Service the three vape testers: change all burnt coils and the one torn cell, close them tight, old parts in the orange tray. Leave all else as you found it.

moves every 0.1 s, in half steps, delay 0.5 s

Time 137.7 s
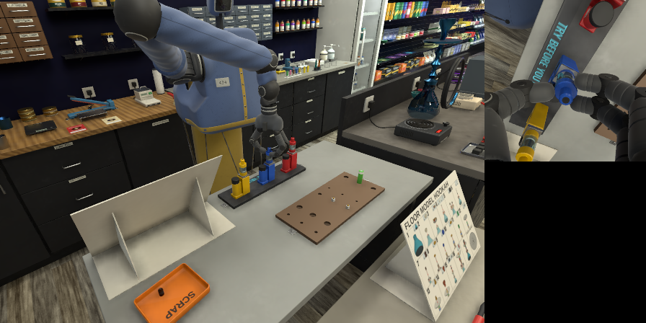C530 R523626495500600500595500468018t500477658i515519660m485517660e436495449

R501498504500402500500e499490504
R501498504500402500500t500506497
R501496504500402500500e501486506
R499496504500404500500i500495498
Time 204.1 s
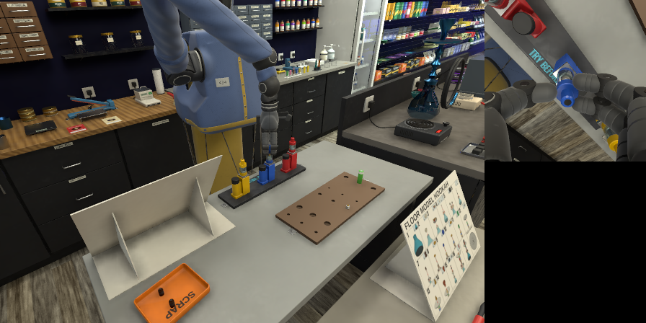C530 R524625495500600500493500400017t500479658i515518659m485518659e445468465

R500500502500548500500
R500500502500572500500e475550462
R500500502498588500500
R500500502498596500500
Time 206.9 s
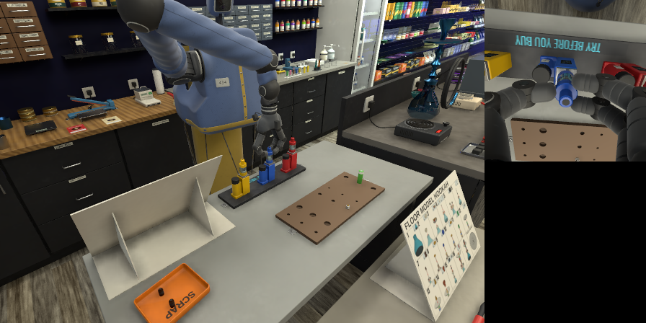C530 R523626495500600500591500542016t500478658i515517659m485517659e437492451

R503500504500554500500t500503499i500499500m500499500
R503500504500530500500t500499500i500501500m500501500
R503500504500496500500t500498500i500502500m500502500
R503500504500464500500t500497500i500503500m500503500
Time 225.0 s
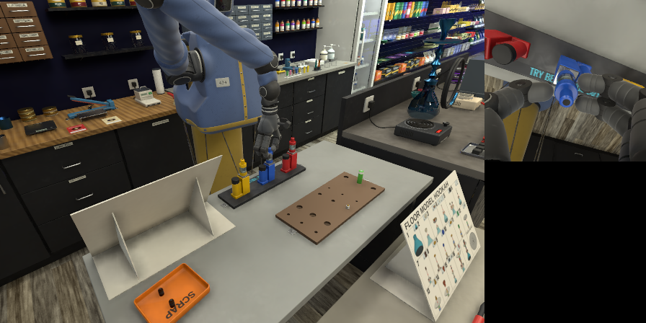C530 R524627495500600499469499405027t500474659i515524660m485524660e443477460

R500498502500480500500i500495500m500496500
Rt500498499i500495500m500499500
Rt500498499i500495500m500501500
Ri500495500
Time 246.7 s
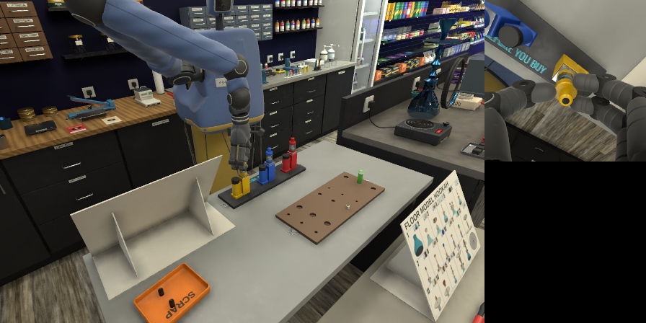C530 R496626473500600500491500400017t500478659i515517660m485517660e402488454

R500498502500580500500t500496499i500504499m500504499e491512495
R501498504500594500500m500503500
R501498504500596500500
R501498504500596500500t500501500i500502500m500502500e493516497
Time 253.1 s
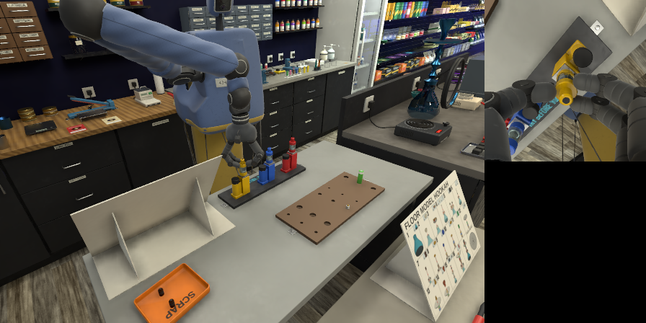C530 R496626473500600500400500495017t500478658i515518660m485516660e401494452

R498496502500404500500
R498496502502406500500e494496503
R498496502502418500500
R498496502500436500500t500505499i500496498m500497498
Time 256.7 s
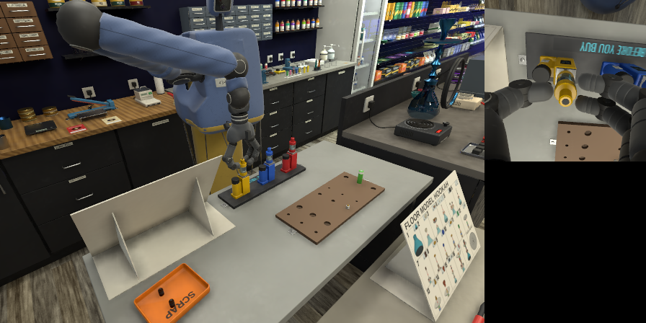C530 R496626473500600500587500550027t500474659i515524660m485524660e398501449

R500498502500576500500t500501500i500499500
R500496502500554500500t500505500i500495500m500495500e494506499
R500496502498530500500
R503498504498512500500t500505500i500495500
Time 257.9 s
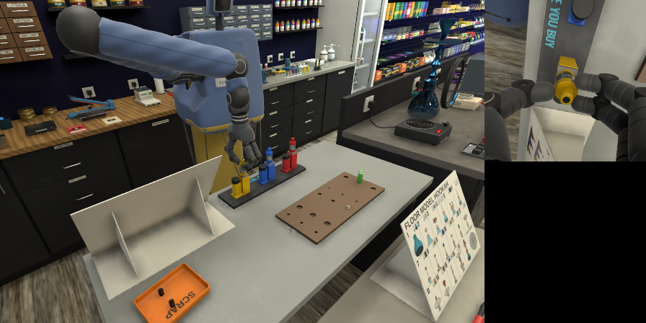C530 R496626473500600500574500433020t500477658i515519660m485518660e397504448

R501498504500428500500t500505498i500495498e498496502
R503498504500410500500t500506498i500494498m500496498
R501498504500402500500t500506497i500493497m500495497e498494502
R501498504500402500500
R501496504500402500500t500506497e498494502
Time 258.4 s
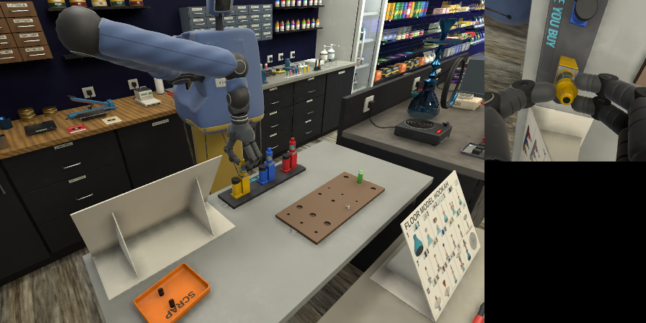C530 R496626473500600500585500448019t500478658i515520660m485518660e397504448

R501496504500402500500
R501498506500404500500e496494503
R501498506500404500500
R499496506500404500500e496494503
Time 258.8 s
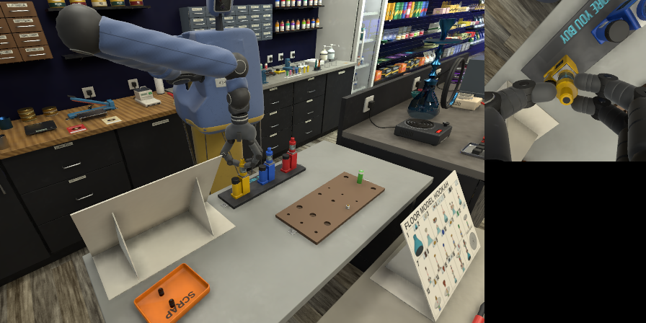C530 R496626472500600500600500505018t500478658i515519660m485518660e398502449

R499496506500404500500
R499496506500402500500e496492503
R499496504500402498500
R499496504500402498500e497492505
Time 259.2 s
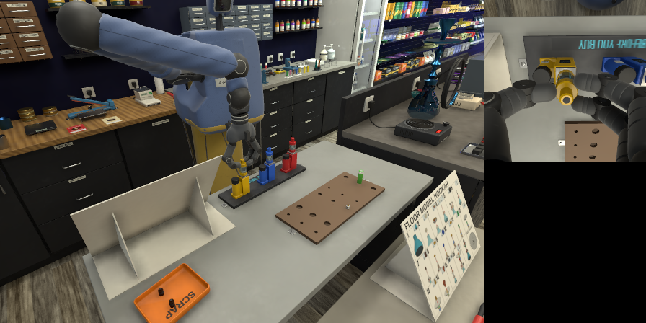C530 R496626472500600500564500577018t500478658i515519660m485518659e398500449

R499498504500404500500
R499498504500402500500
R499496504500402498500e495494505
R497496505500404498500
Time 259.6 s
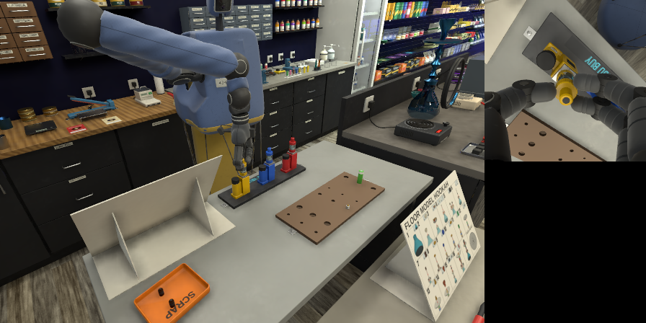C530 R496626472500600501506499600018t500478658i515518660m485518659e398498450

R497498505500404500500
R499498504500402500500e498494502
R499498504500402498500
R499496504500402498500e495492505
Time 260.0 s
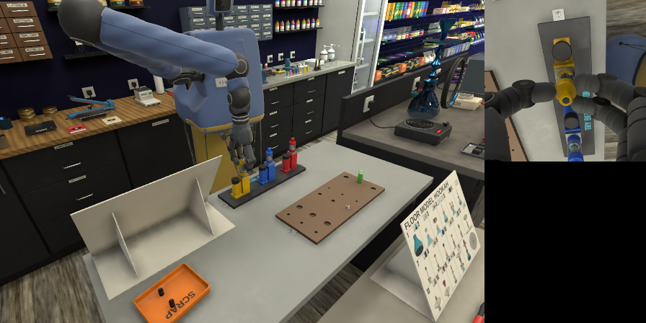C530 R496626473500600501431500573018t500478658i515518660m485518659e399496451

R498496502500404500500
R498498502500404500500e496494503
R498498502500404498500
R498498502500402498500e495492505
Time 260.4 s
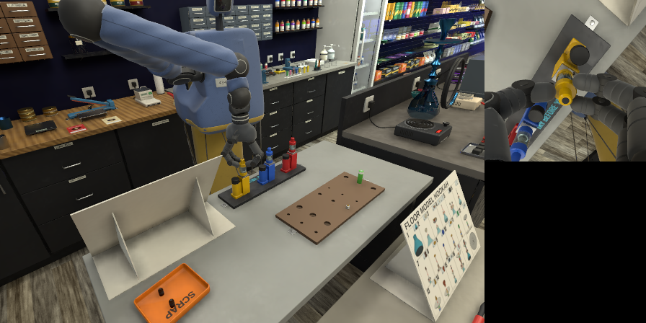C530 R496626473500600500400500508018t500477658i515518660m485517659e400494451

R498498502500402500500
R499498504500404500500
R499498504502410500500e494498503
R498498502502422500500
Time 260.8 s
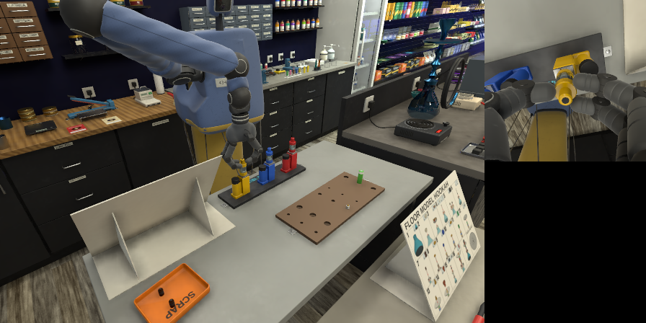C530 R496626473500600500420500440018t500477658i515518660m485517659e401492452

R498498502500444500500t500504499i500497499m500498500
R499498504500468500500t500500499i500499500m500499500
R500498502500498500500t500498500i500501500m500502500
R500498502500530500500t500497500i500503500m500503500e493506497
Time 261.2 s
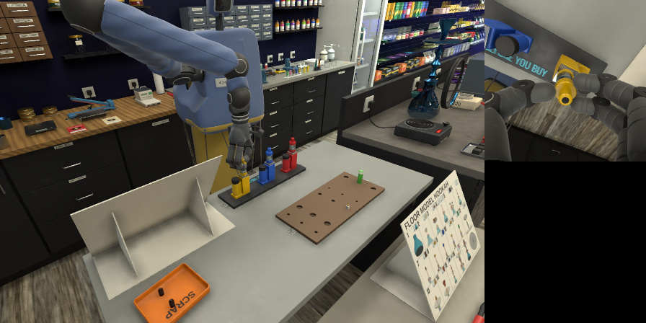C530 R496626473500600500478500402018t500477658i515518660m485517659e402490453

R500498502500558500500t500497500i500504500m500504500
R501498504500582500500m500503500e489510496
R501498504500594500500
R501496504500596500500t500499500e493514497
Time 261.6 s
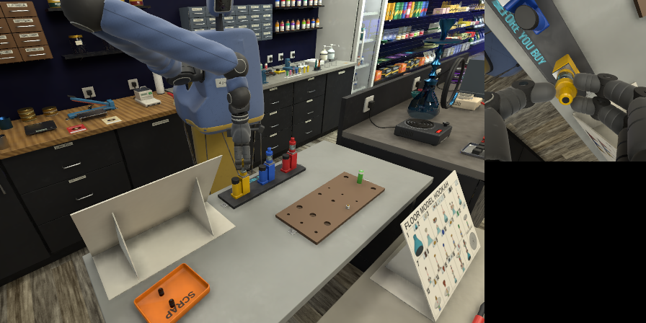C530 R496626473500600500506500400019t500477659i515519660m485518659e402490453

R503498504500598500500t500501500i500501500m500502500
R503498504498596500500m500502501e495512495
R500498502498596502500i500501500
R500496502500596502500e491512495
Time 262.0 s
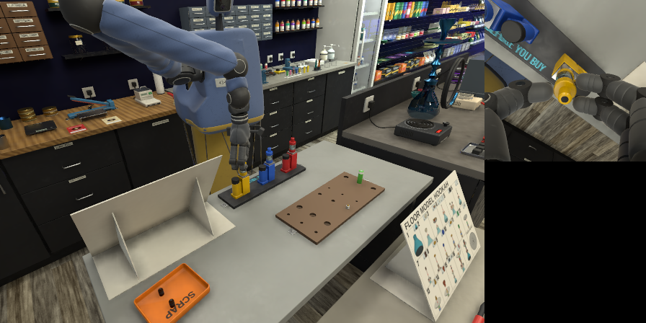C530 R496626473500600500459500409026t500474658i515522660m485521659e401491453

R500498502500598500500
R500498502500598500500e491512497
R501498504500596500500
R501498504500596500500
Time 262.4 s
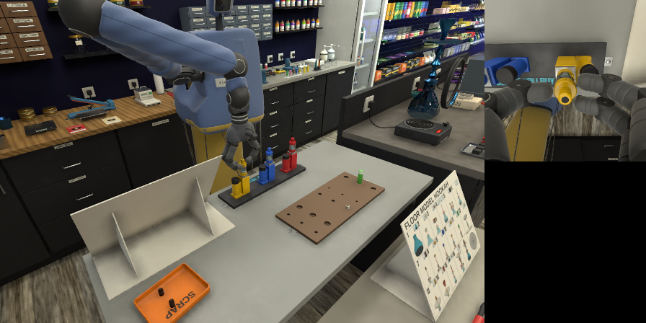C530 R496626473500600500405500468027t500474658i515523660m485523660e400493452

R501498504500596502500e495512495
R500498502500596502500
R503496504498596502500e497508496
R501498504498598500500
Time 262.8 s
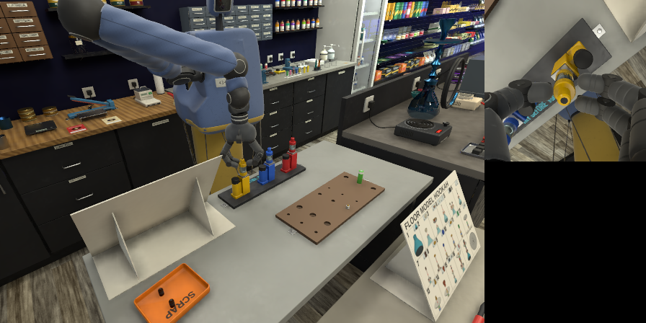C530 R496626473500600500405500531027t500474659i515524660m485523660e399495451

R501496504500598500500e489512498
R500498502500596500500
R500498502500596502500e495512497
R501498504500598502500
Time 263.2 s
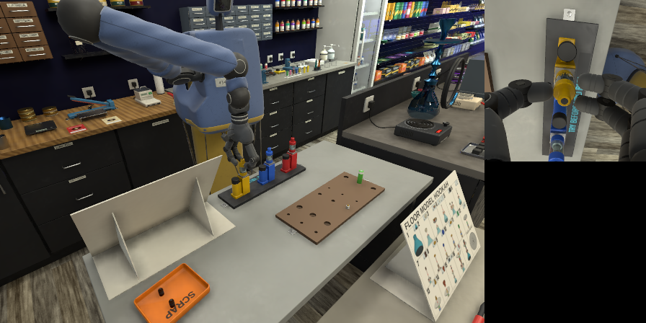C530 R496626473500600500457500590027t500474659i515524660m485523660e399497450

R503496504500596500500e493512497
R502498502498596500500
R500498502498596500500m500501500e493512497
R500498502500596500500
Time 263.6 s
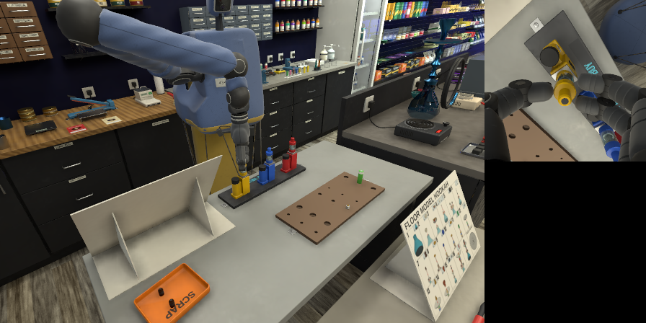C530 R496626473500600500519500598027t500474659i515524660m485523660e398499450

R500498502500596500500e491512497
R501498504500596500500
R501498504500596500500e494510499
R501498504500596500500
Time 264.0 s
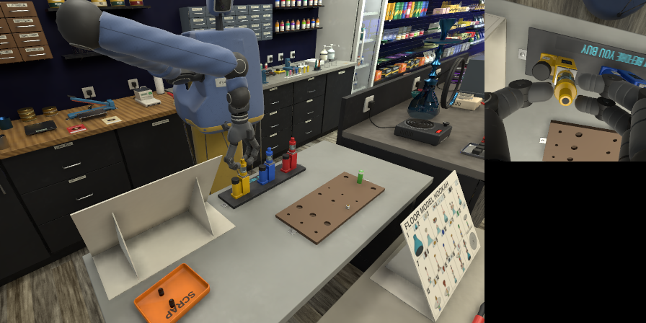C530 R496626473500600500580500560027t500474659i515524660m485523660e398501449

R502496502500584500500
R500496502500570500500t500504500i500496500m500497500e496512499
R500498502500548502500t500505500i500495500m500495500
R501498504500526500500i500495500
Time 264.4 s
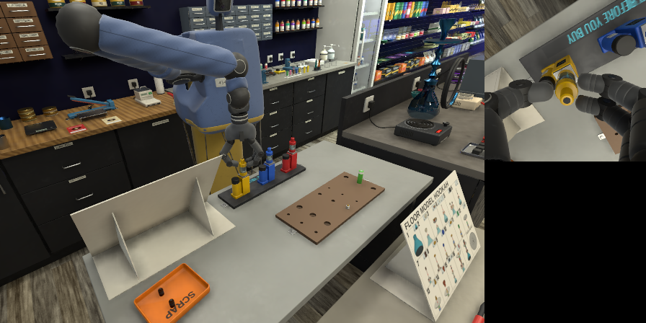C530 R496626473500600500600500492027t500474658i515524660m485524660e397503449

R503498504500510500500t500499500i500495500m500495500
Ri500500499m500495500
Ri500500499m500495500
Ri500499499m500500499
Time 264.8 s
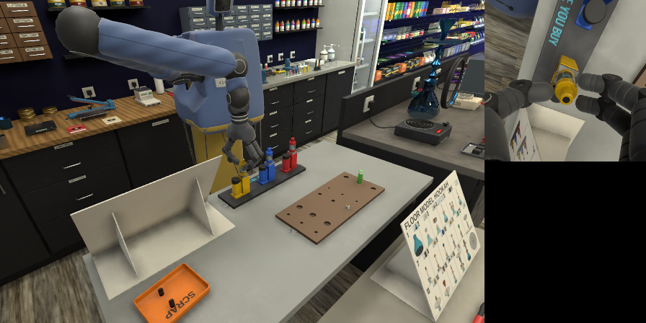C530 R496626473500600500579500438024t500476658i515522660m485523660e397504448

R501498504500498500500t500503499i500496499m500499499
R501498504500480500500t500504499
R501496504498456500500e496496501
R501496504498430500500t500503499m500498499
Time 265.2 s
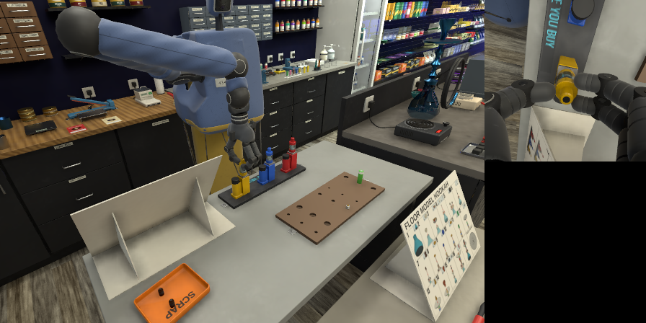C530 R496626473500600501574500433020t500476659i515519660m485517660e397504448

R501496504500414500500i500496498e496494503
R501498504500406500500t500503498m500497498
R501498504500404500500t500504498i500495498m500496498e496494503
R501496504500404500500
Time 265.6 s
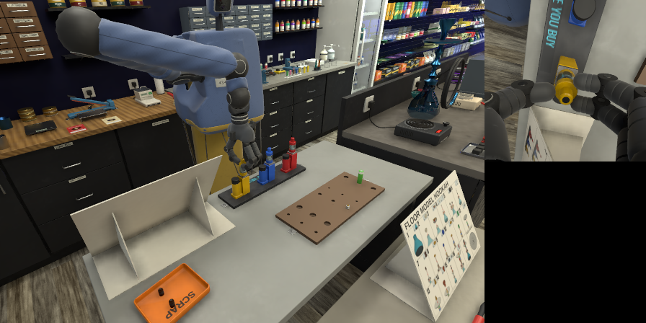C530 R496626473500600501581500441018t500477658i515519660m485518660e397504448

R501496506500406500500e492494501
R501496506500404500500
R499496504500404500500e496494503
R499496504500404500500
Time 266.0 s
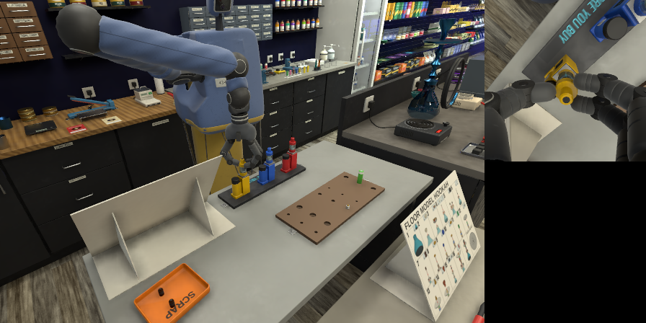C530 R496626472500600500600500510018t500478658i515518660m485518660e398502449

R499496506500404500500e494494503
R499496506500404500500
R499496504500404500500e496492503
R499496504500404500500
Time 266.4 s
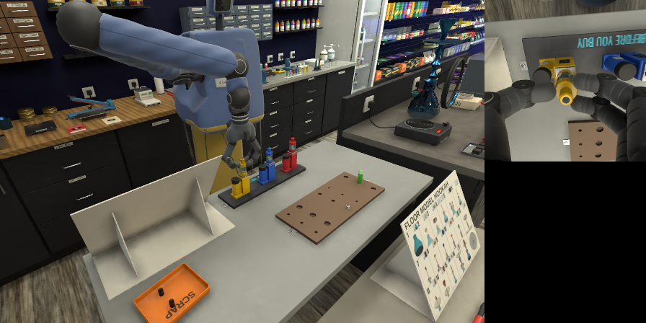C530 R496626472500600500569500572018t500478658i515518660m485518660e398500449

R497496505500406500500e494494503
R497496505500404500500
R497496505500404500500e494494503
R498498502500404500500
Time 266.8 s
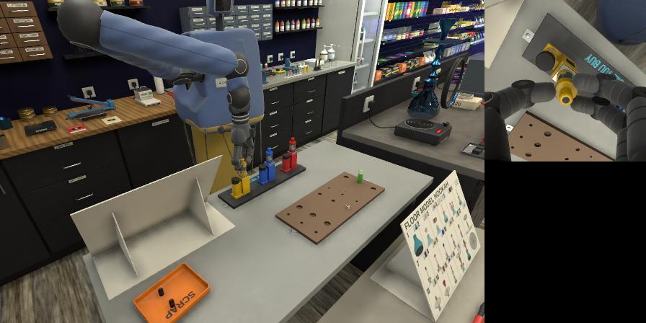C530 R496626472500600500504500600018t500477658i515518661m485517660e399498450

R498498502500406500500e494492503
R498498502500406498500
R498496502500404498500e495494505
R498496502500408500500
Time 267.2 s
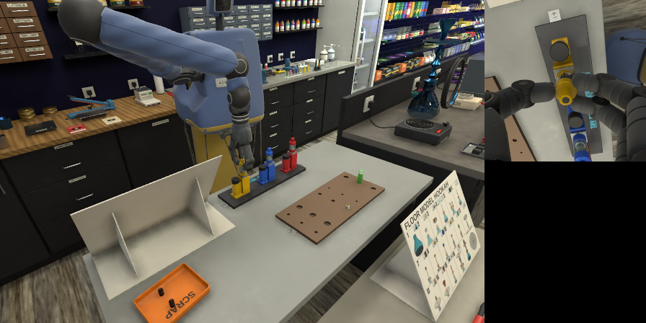C530 R496626473500600500445500583017t500477658i515517660m485517660e399496451

R498498502500420500500
R498498502500436500500e494498503
R498498502500460500500
R500494502500480500500
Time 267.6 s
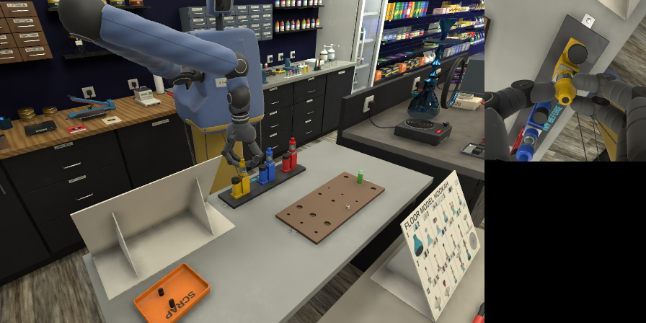C530 R496626473501600500404501527017t500477658i515517660m485517660e400494451

R500488502
R498484502
R501488504500500500500
hold
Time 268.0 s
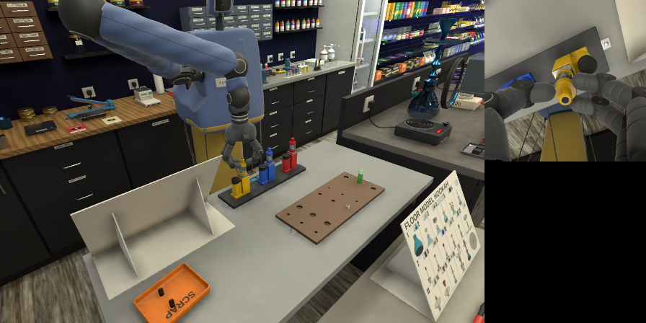C530 R496626473500600500404500473017t500477658i515517660m485517660e400493452

hold
hold
R507484503500506500500t500504499i500496497m500498499
R517472503500516500500
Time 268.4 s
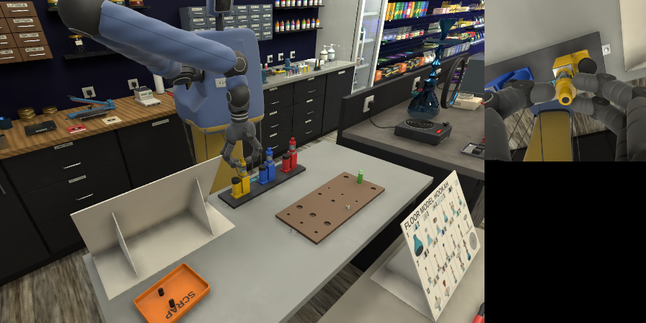C530 R496624473500600500405500468017t500477658i515517660m485517660e399492453

R543478503500534500500e536488500
R567494502500554502500
R582504504500570502500
R584506504498582500500
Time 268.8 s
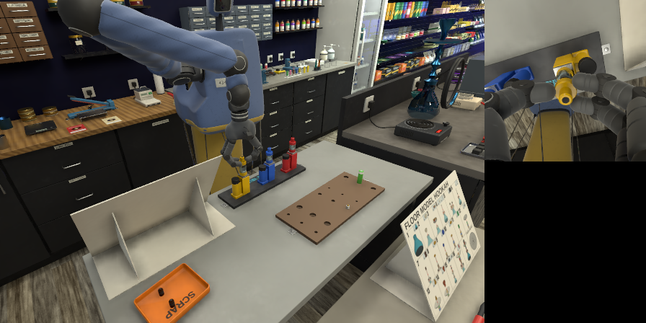C530 R496623473500600500405500468017t500477658i515517660m485517660e400491453

R580506502498588500500e571518488
R576506505498592500500e571518490
R574504505498594498500e565522491
R572504504498592498500e559526490
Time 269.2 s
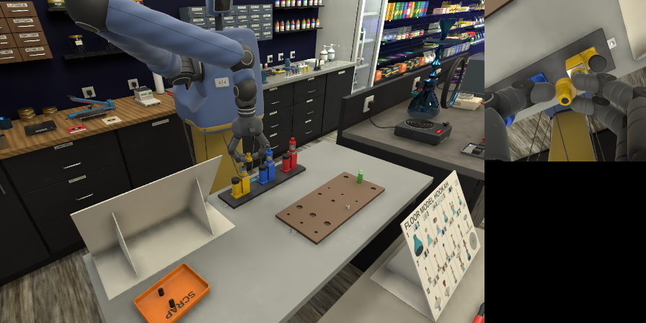C530 R507620473500600501400500499018t500477658i515517660m485517660e413490451

R572506504500592498500e559530492
R572510504500594500500e561534491
R562524503498592500500e555544488
R543544505498590500500e540556485
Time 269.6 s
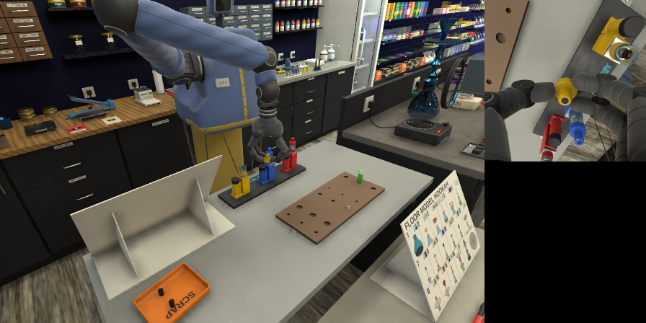C530 R526622473499600500427499568018t500477659i515517660m485517660e429494449

R523564504498590498500e525568481
R507576503498594498500e512578478
R499586504498592500500e508584476
R499594504498586500500e511586480
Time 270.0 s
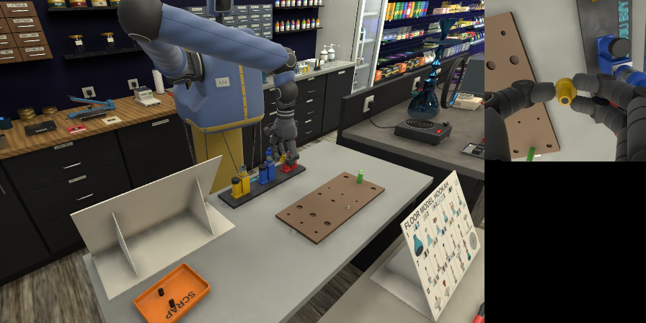C530 R540626473499600500487499599017t500477659i515517660m485517660e443500448

R501586504498566500500e509578484
R500566502500536498500e502558489
R501544504500514498500
R501526504
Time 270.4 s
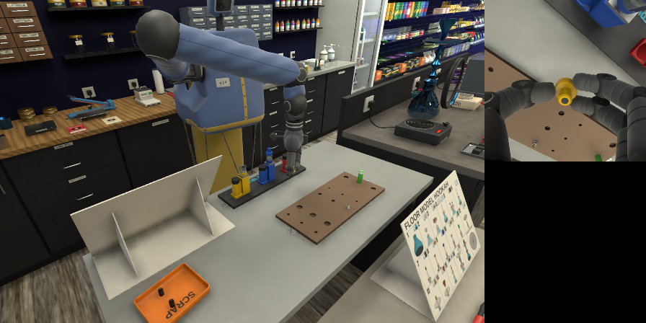C530 R543642473499600500553500585017t500477659i515517660m485517660e448516444

R501512504t500502499i500498499m500499500
Rt500499500i500501500m500501500
Rt500498500i500502500m500502500
Rt500497500i500503500m500503500
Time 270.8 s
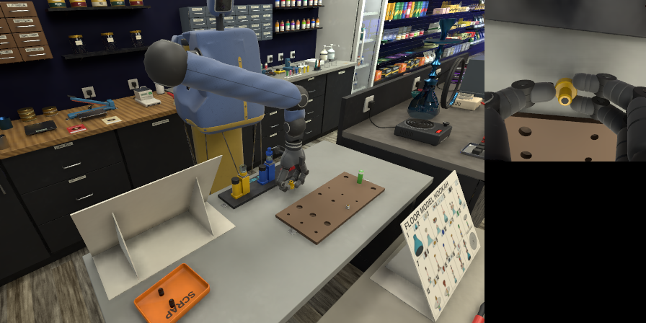C530 R543658473500600501578500563017t500477659i515517660m485517660e450528441

Rt500496500i500504500m500504500
Rt500493500i500509500m500510500
Rt500495500
Rt500497500
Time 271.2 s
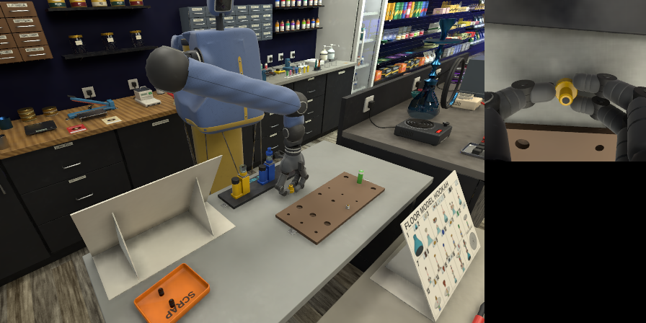C530 R543659474500600500578500563019t500477658i515518660m485517660e450530441

hold
hold
hold
hold
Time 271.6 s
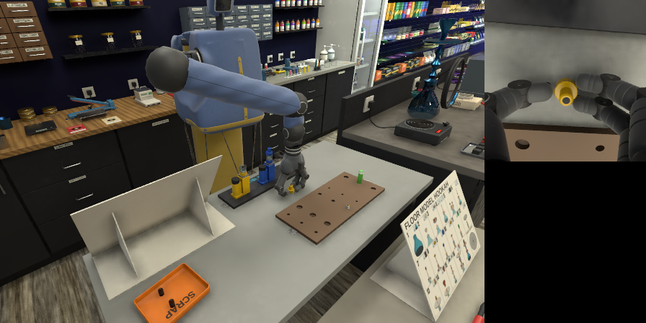C530 R543659474500600500577500563031t500471658i515525660m485524660e450530441

hold
R500484502
R500468502
R500452502
R501440504
R496426503e483452507
